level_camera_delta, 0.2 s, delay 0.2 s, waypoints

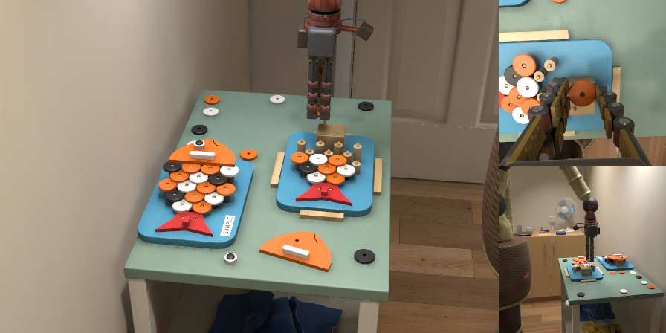R 128 774 1413, -1 100 1, 15 -1 99, 34. Base. Camera 1669, -1 55 84, 100 2 0

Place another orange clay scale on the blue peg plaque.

R552511420499498499495 B501500500
